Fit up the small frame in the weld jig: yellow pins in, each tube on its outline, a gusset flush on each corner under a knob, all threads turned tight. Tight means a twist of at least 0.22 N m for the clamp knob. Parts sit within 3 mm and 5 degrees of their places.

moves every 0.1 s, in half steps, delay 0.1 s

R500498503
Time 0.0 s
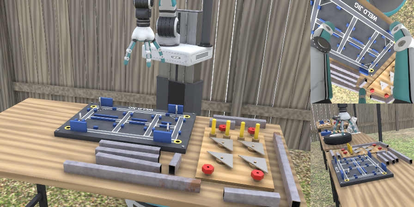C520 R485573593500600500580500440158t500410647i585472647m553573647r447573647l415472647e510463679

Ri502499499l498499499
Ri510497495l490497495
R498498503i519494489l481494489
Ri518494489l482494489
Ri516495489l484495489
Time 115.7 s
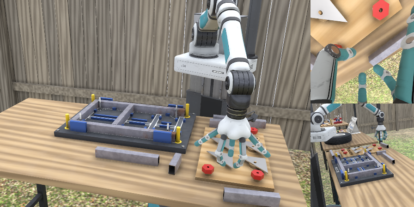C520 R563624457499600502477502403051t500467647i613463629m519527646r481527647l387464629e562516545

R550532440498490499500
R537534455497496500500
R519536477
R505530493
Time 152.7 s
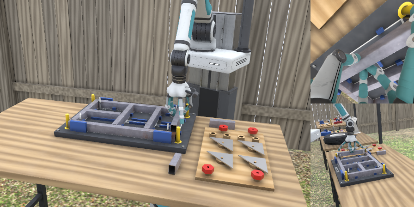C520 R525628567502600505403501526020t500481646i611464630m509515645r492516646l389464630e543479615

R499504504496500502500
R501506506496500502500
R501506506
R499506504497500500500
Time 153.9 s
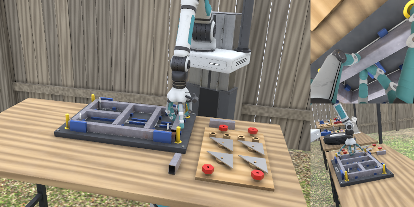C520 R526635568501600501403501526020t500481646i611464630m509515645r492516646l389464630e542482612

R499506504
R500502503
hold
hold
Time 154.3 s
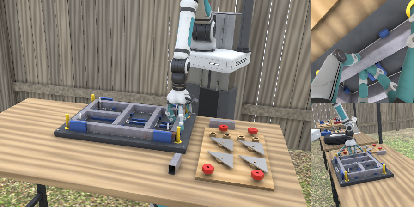C520 R526636568501600501403501526020t500481646i611464630m509516645r493516646l389464630e542483611

R500502503t500521487m493485491r509483489
R499504502t500505497m499496498r502495498
Rt500499500m501500500r499500500
Rm501500500r499500500
Rt500500499m501501500r499501500
Rr499501500
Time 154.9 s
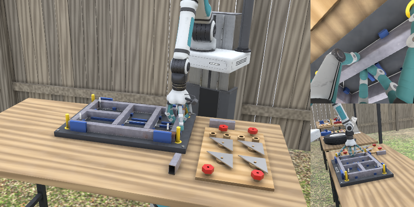C520 R525637567501600501403501526024t500478646i611464630m509517645r492517646l389464630e541484611

R501498506t500497500m503503500r497503500
R499494504t500492501m507507501r492508500l499500500
R500480503t500488500i501500500m509510501r490509500
R500462503t500491500m507508501r491507500
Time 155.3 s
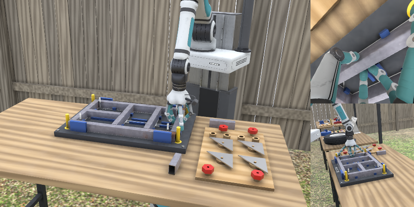C520 R525636568501600501403501526036t500473646i611464630m514521646r488522646l388464629e542483612

R508440506500498500500t500496500i501500500
R523426509500490500500l499500500
R557440516500460500500m501500500
R590464525498428499500
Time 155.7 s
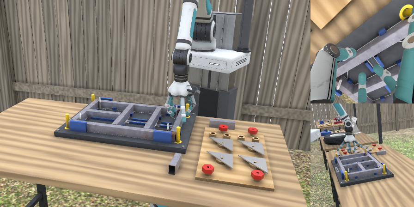C520 R529623569501600501402500518051t500467646i613464629m519527646r481527646l387464629e548474622

R605484528498410499500
R605494528500404500500
R602500529501402498500
R601506527500402497500
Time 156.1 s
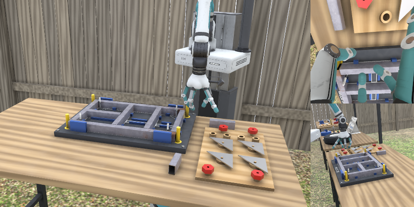C520 R552620574500600501412500452051t500467646i613464629m520527646r480527646l387464629e560470626

R601514527500402497500
R598526528498408499500
R580546522498430499500
R557560516500458497500
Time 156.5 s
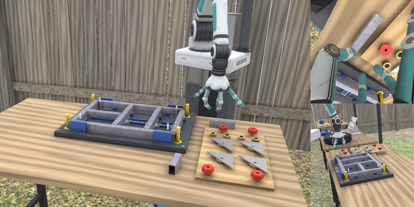C520 R574625579499600500465500406051t500467646i613464629m520527646r480527646l387464629e570472623

R529556508501480498500
R508542503
R498522503
R498504503498502499500
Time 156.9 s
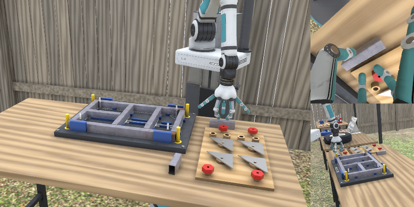C520 R580636581500600501479501402051t500467646i613464629m520527646r480527646l387464629e573478615

hold
hold
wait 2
R499500502
hold
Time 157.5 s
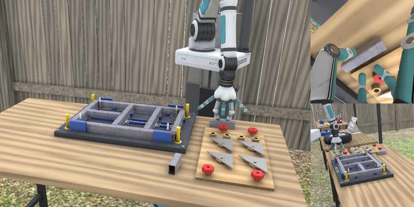C520 R580636581500600500478500402051t500467646i613464629m520527646r480527646l387464629e573478615

hold
hold
R499512502t500503500m498498500r501498500
R500526503t500505500m498496500r502497500
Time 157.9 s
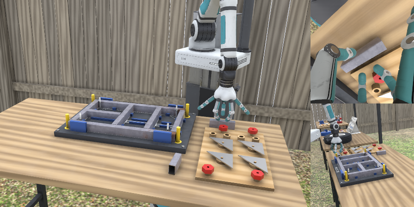C520 R580637581500600500478500402050t500467646i613464629m519527646r480527646l387464629e573478614

R500530503
R499526502t500505500m498496500r502497500
R499516502t500504500m497497500r502497500
Rt500504500m497497500r502497500
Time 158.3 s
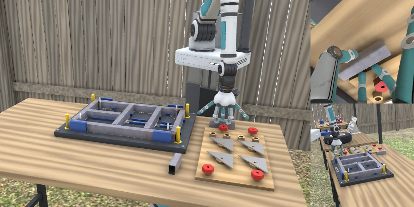C520 R580643581500600500478500402040t500473646i613464629m517522646r483523646l387464629e574483609

Rt500504500m497497500r503497500
Rt500504500m497496500r503497500
Rt500504500m497496500r503497500
Rt500505500m497496500r502496500
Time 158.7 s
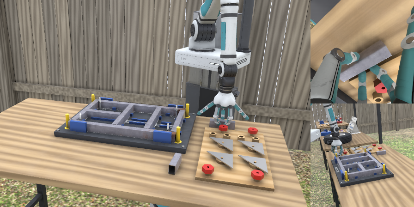C520 R580643581500600500478500402030t500478647i613464629m513518647r486520646l387464629e574483609

Rt500501500m497496500r502496500
Rt500499500m500500499r502496500
Rt500502499m499498499r500499500
Rt500515493i498500501m493490494r506492495l502500502
Rt500527484i496501504m487481488r512483488l505501504
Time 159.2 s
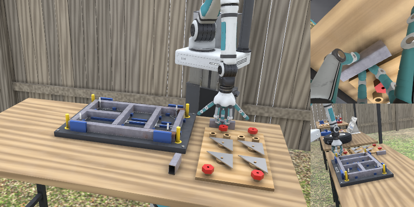C520 R580643581500600500478500402025t500480647i612464630m511517646r488517646l387464629e574483609

Rt500533476i494502505m484476481r516477481l506502505
Rt500531477i502499498r514477482l496499496
Ri504499496m488476483r511478484l497499496
Ri503499496m490476484r509478485
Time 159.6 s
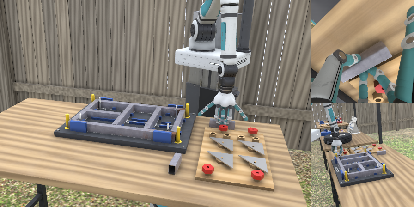C520 R580643581500600500478500402021t500482646i611464631m507517645r492516644l388464630e574483609

Rr509478486
Rm491476485r508478486
Rm492476485
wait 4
R499484502
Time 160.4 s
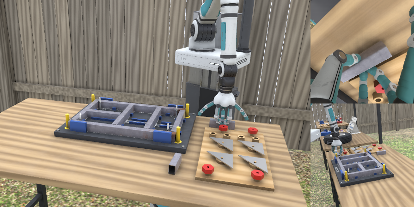C520 R580643581500600500478500402021t500482646i610464630m508517645r492516645l390464630e574483609

R498470503
R495452504
R487436501
R460432501
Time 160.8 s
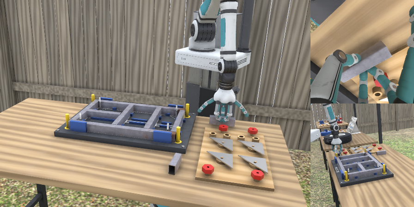C520 R579636581500600500478500402021t500482646i610464630m508517645r492516645l390464630e572476617

R431438500
R411450498
R402462499
R398474499
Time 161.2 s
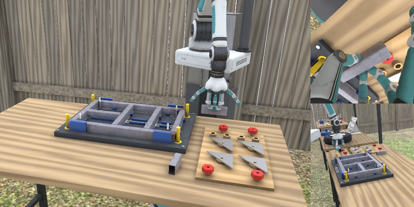C520 R563623580501600500478500403021t500482646i610464630m508517645r492516645l390464630e562469627

R396480497
R395486499
R395488499499502502500
R394492498
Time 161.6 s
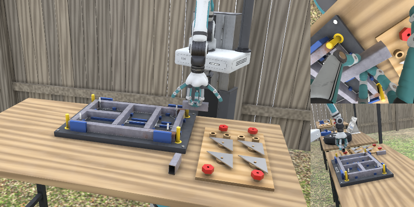C520 R541620580501600500478500403021t500482646i610464630m508517645r492516645l390464630e552469630

R394494498
R394496498
R394498498
R394502498502502501500
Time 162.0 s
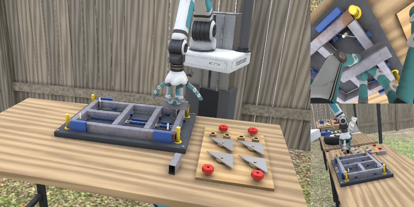C520 R517619579501600500477500403021t500482646i610464630m508517645r492516645l390464630e541471629

R394504498
R395506499
R400508500
R410512499
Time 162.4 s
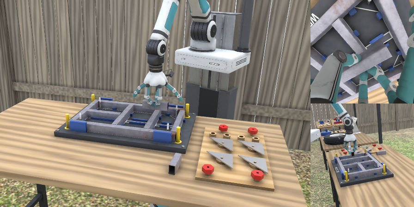C520 R494620579501600500476501403021t500482646i610464630m508517645r492516645l390464630e530477627

R426514501
R453518501
R477520501
R493512500
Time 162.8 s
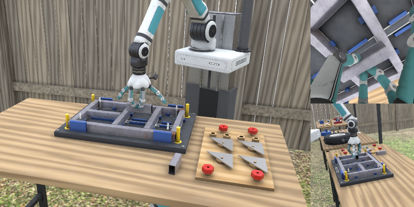C520 R480624578501600500476501403021t500482646i610464630m508517645r492516645l390464630e523482624

hold
hold
R500496503
R500496503498500499500
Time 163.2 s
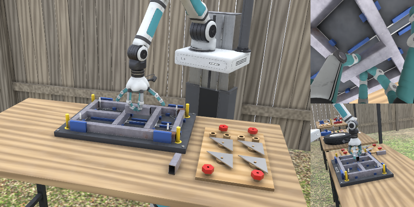C520 R480625578500600500476500403021t500482646i610464630m508517645r492516645l390464630e523482624

R500500503497500493500
R499502504495500487500
R498504503
R500506503498498496500
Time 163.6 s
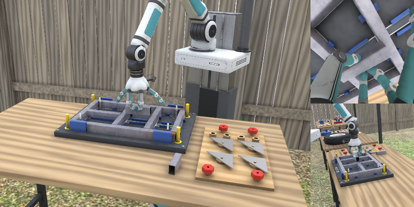C520 R480626578507600498476499403021t500482646i610464630m508517645r492516645l390464630e520484625

R500508503
R495504504500500500500
R492500504
R495500504
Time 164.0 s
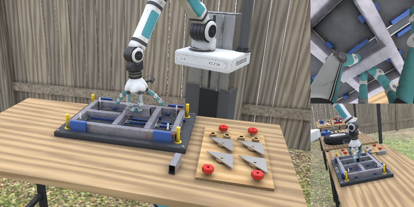C520 R479628579507600498477499403021t500482646i610464630m508517645r492516645l390464630e519485624

R498504503
R500506503500500503500
R502506501501500506500
R502508501503500507500
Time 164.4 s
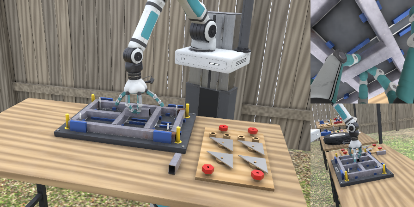C520 R479629579506600498477500403021t500482646i610464630m508516645r492516645l390464630e519485623

R503508502501500506500
R503508502499500504500
R502508501500500503500
R502508501500500503500
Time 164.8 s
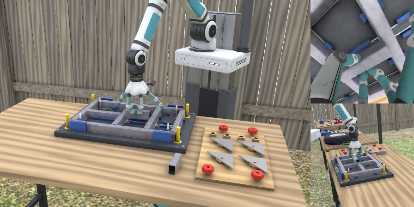C520 R479632579502600499477499403021t500482646i610464630m508516645r492516645l390464630e519486622

R502508501
R500508503
R500508503502500501500
R500508503
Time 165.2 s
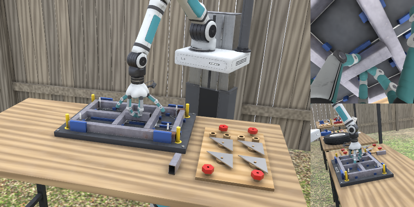C520 R480634578501600499477500403021t500482646i610464630m508516645r492516645l390464630e519487621

R500508503
R500508503
R500508503
R500508503
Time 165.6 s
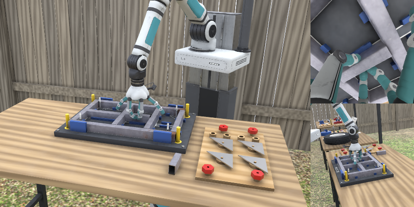C520 R480637578501600500477500403021t500482646i610464630m508516645r492516645l390464630e518489620

hold
hold
hold
R500502503t500521487m493485491r506486492l499500499
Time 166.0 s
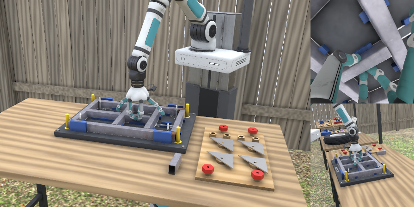C520 R480637578501600500477500403021t500482646i610464630m508517645r492516645l390464630e518489619

Rt500505497i501500500m499496498r501496498l499500500
R500502503t500499500i500499500m501500500r499500500l499500500
Ri499500500m501500500l501500500
Rt500499500m501500500r499500500
Rm501500500r499500500
